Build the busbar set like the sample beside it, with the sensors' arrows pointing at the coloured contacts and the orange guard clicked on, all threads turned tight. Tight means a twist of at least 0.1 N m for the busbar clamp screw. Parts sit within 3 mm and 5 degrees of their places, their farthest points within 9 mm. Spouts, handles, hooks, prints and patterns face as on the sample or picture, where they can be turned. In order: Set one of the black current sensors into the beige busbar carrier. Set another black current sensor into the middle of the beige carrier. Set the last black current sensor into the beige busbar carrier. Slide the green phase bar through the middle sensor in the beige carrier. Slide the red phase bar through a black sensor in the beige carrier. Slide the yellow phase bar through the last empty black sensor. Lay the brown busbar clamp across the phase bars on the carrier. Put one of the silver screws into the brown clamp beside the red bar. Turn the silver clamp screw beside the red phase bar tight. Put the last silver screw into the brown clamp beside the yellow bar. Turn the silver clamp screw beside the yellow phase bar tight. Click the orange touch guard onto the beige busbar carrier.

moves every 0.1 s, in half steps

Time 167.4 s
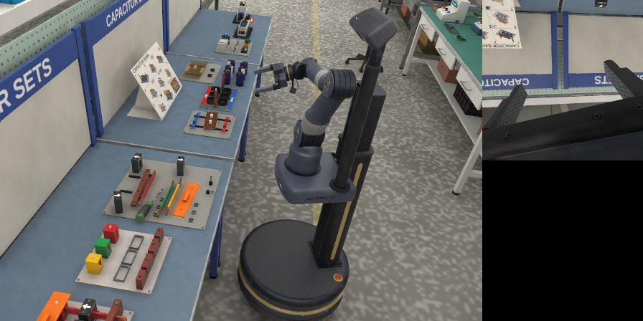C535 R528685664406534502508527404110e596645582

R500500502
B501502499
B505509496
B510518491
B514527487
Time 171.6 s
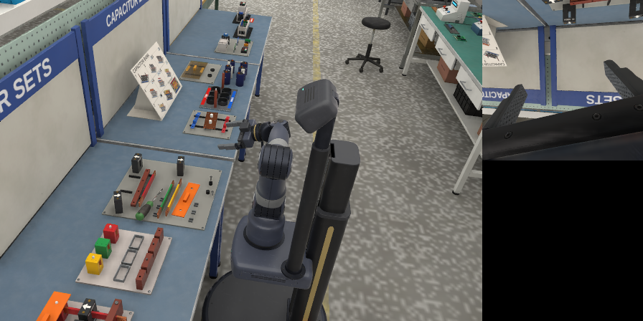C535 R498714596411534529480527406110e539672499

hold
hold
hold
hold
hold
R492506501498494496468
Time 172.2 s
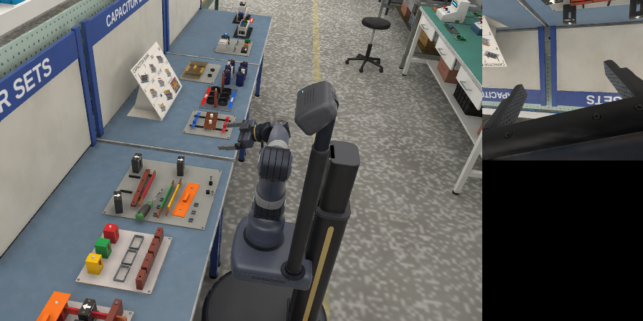C535 R498714597411534529480527406110e539674499

R486510501498488494500
R480512503497482490500
R474512502497476486500
R468514502497472484500
R468516502497470482500
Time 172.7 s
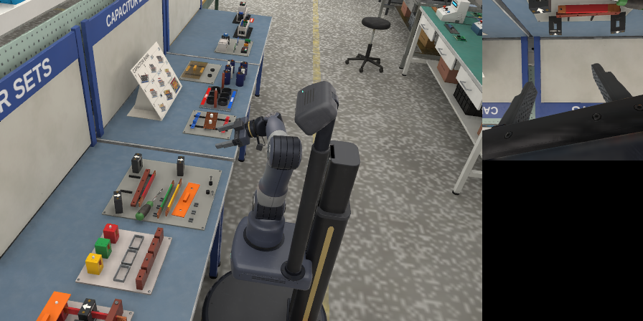C535 R492717597411545512500526403078e546668509

R468516502499468480500
R466514502499466480500
R468516504501468482500
R470516504503468482500
R470516504503468480500
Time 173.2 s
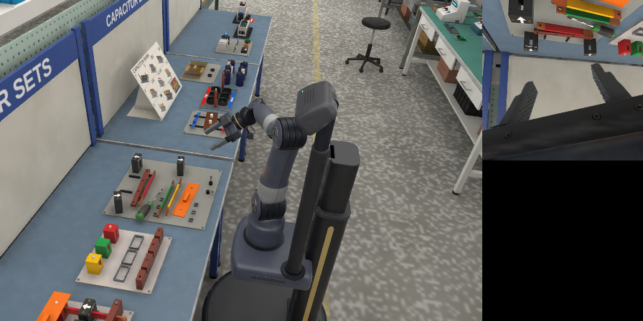C535 R483722597422561486534523409078e550663528

R468516504505468480500
R469516506507468482500
R469516506507468484500
R469516506509468485500
R471518506509468485500
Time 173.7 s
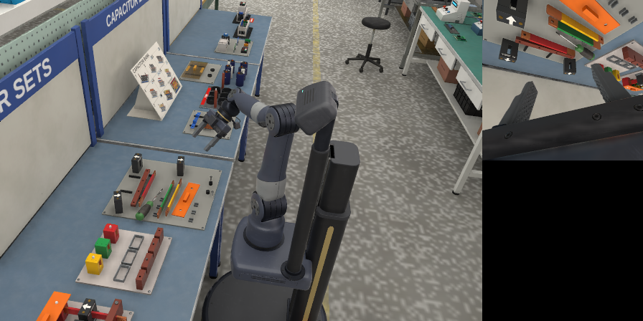C535 R474726599441574469564520426078e546661544

R471518508511468485500
R471516508513468485500
R469516508513468487500
R469516508513468487500
R469518510515468487500
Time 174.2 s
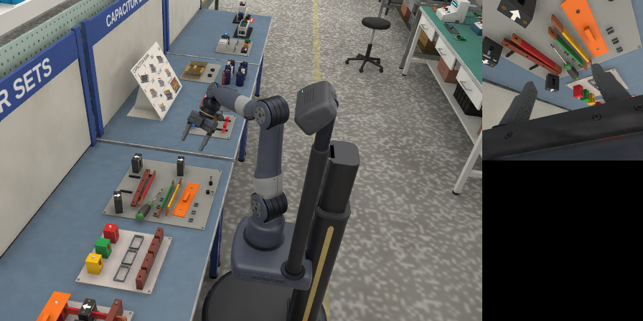C535 R465731601463585464586517452078e537662556

R471518510517468489500
R471516510517468491500
R469516512517468491500
R469516512517468493500
R469516512518468495500
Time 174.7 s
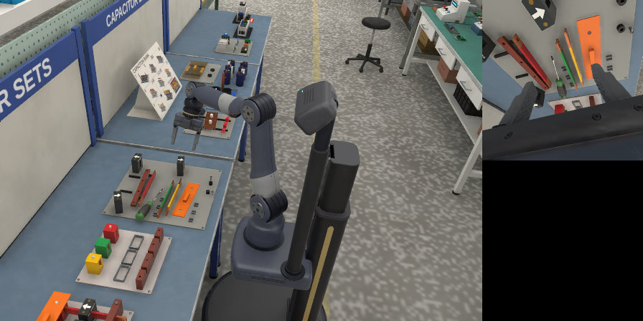C535 R457736604482593470598514483078e527665564

R469514512518470495500
R467516512518468495500
R467516514520468497500
R467516514520468499500
R467514514520468501500
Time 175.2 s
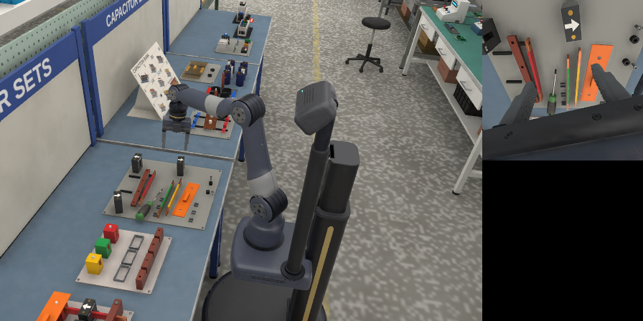C535 R448740607492598484598510515078e518668566

R467514514518468501500
R465514513518468503500
R465514511520468505500
R465514513520468505500
R463514513518468505500
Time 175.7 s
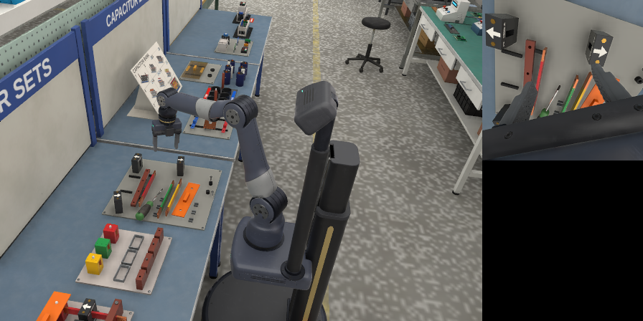C535 R438744611492600499589508546078e512670567

R463512513518468507500
R463512511517468511500
R463512511517468511500
R461512511517468511500
R461512511515468513500
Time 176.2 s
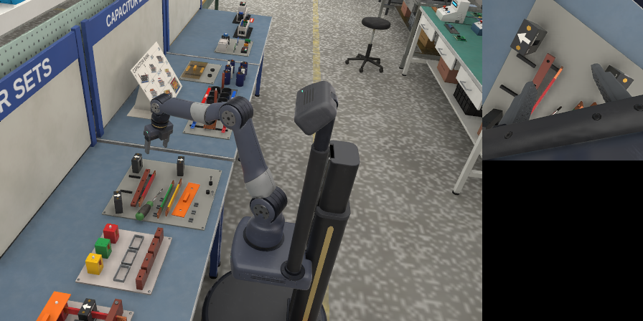C535 R427748614481598512570505571078e509672566

R461510511513468513500
R461510511513468515500
R461510509513468517500
R461508507511468517500
R459508507511468517500
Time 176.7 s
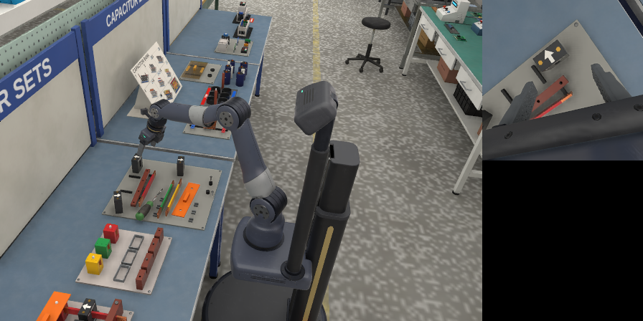C535 R416751617464592515544503590078e507673568

R459508509511468519500
R461508507509470519500
R466506506507472517500
R472506504505476514500
R482512503501486510500
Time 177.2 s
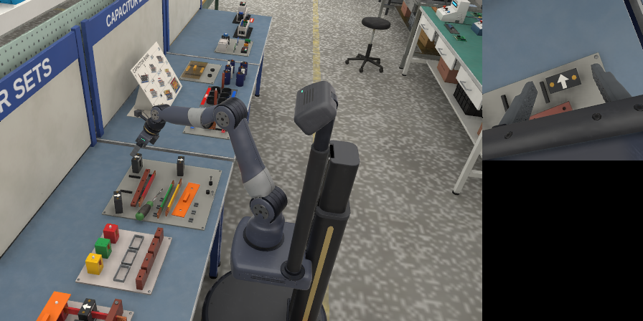C535 R405753619447584510518500598078e504675571

R492518501500494504500
hold
R502502498
hold
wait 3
R502498500500498500500
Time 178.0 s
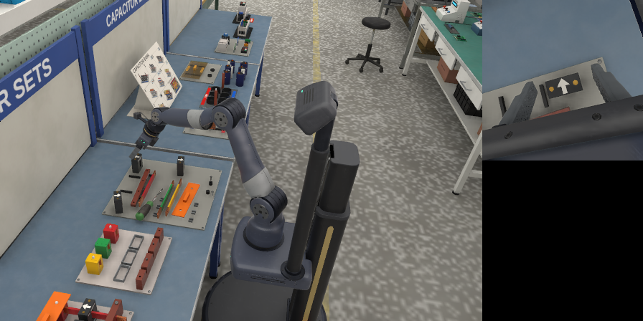C535 R404756619445583509516500599078e503676572

hold
R502498500
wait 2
R502508498
R500518496
R500524494
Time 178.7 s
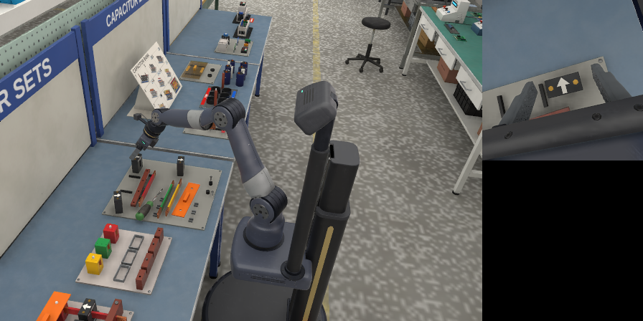C535 R404758618445583508515500599078e503677572

R500524494
R500524496500500502500
R500524498
R502522498
R502520498
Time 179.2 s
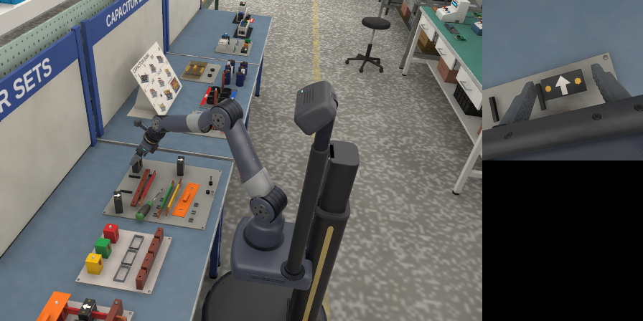C535 R404764618445583508515500599078e501678573

R502514500
R502508500
R502504500
hold
hold
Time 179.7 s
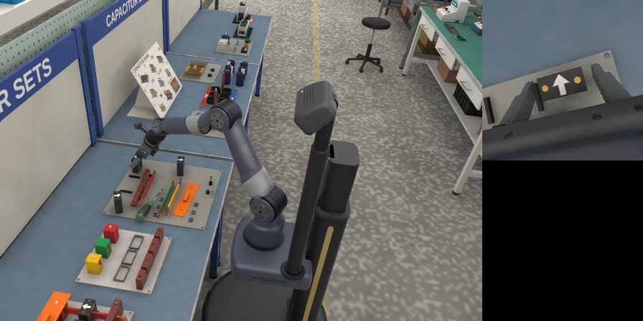C535 R404767618445583508515500599078e500679574

R500498500500500500460
R500498500500500500460
R502498498500500500460
R502498498500500500460
R502498500500500500460
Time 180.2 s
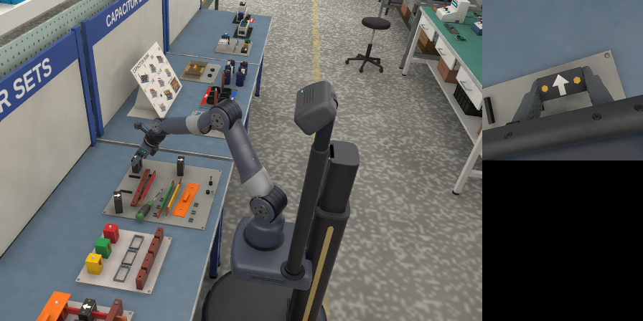C535 R404767618445583508515500599054e500679574

R502498500500500500460
R502498500500500500490
R502498500500500500490
R502498500500500500490
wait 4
R502480498
R503462492
R506450470
R512448443
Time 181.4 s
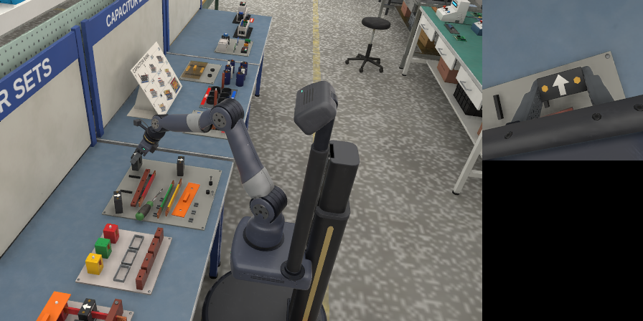C535 R405761615445583508515500599054e502676571

R518454419
R521468403
R524480397
R524484397500498500500
R522488397
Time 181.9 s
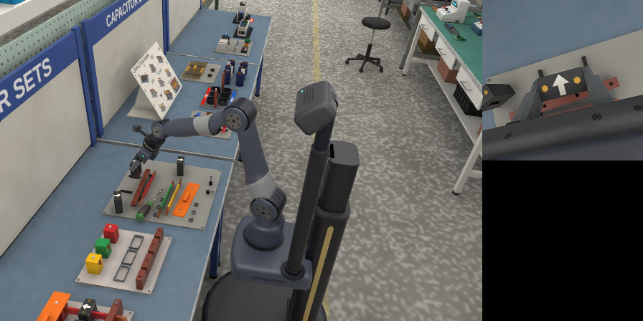C535 R410754589445583508515500599054e513668557

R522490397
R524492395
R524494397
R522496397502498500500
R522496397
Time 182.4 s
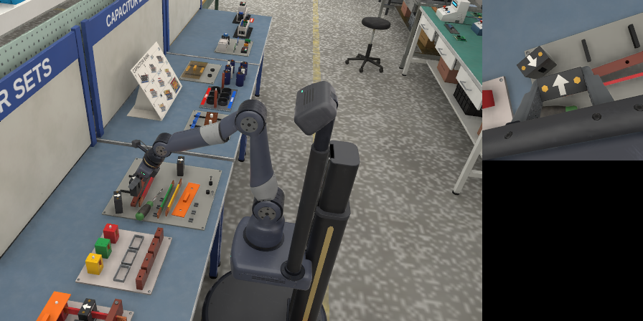C535 R416753560445583508514500599054e522664547

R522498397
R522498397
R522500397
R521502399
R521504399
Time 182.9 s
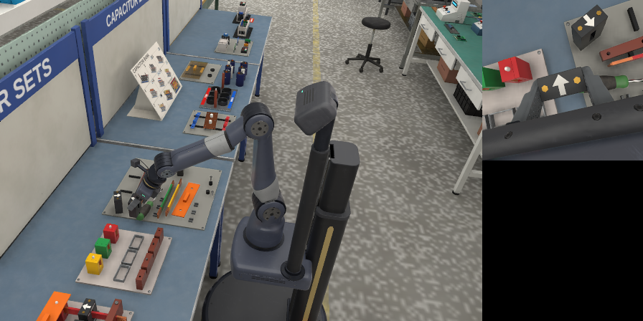C535 R421753532445583508514500599054e526663541

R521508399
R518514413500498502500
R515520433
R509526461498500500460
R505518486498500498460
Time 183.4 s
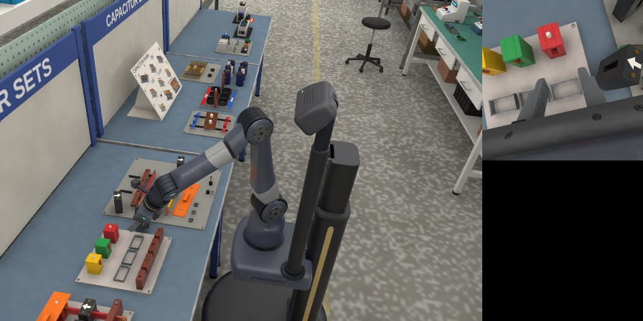C535 R425758511444583508513500599040e523664535

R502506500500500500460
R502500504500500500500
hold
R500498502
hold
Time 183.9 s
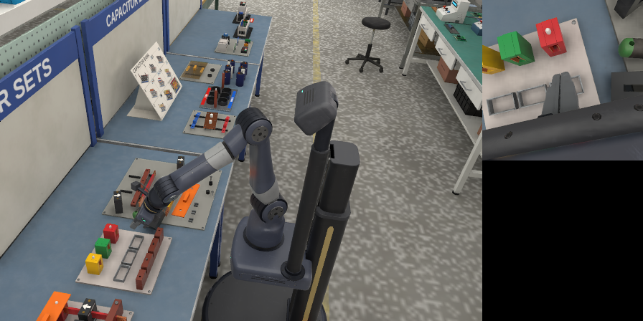C535 R426759510445583508513500599000e523664535

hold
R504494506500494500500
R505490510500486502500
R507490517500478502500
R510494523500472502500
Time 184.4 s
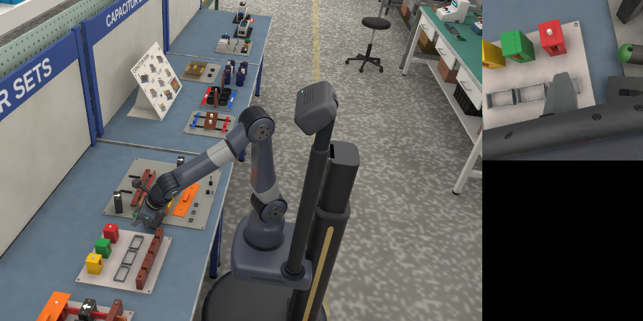C535 R426757512443582502504500600000e526664537

R512496525498468504500
R514496527498464504540
R514498527498462504540
R514500527498462504540
R514500529498462504540
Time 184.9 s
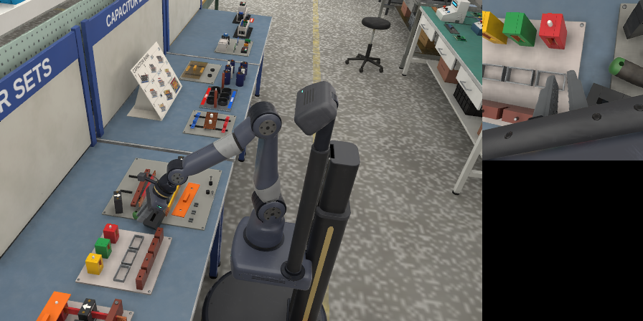C535 R430757520443580482471501596020e532662542

R516500527500462504540
R516500525498460504540
R516500525498460504532
R514500527498462504500
R516500527496462504500
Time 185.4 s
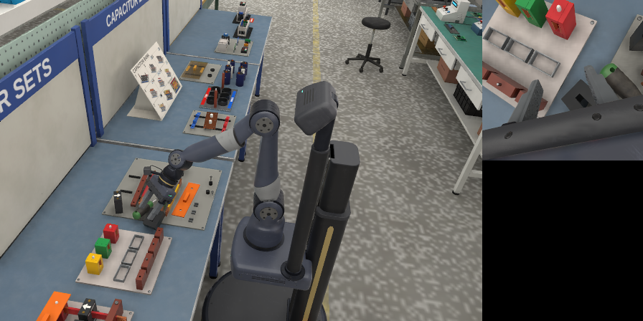C535 R434757527450578462439500579065e531662546

R516500527496462504500
R516502527498462504500
R518504529496462502500
R518504529496462502500
R516506525498466502500
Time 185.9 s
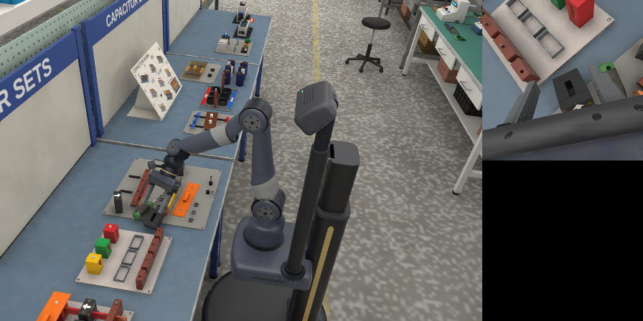C535 R438758535465575444415501553070e524664551

R513508521498474502500
R509514513498484500500
R506520506498492500500
R504514502500496500500
hold
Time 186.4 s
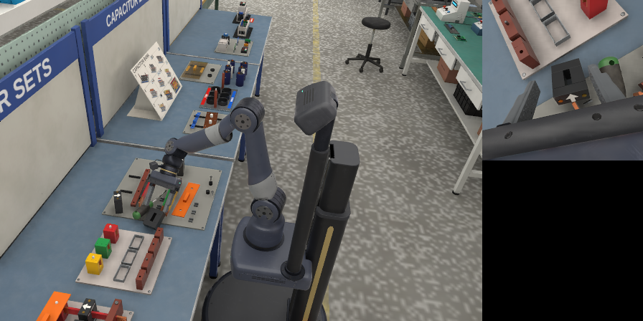C535 R440762538473574438408501540070e518666554

hold
R500508502
R500518504
R500524504
R500524504
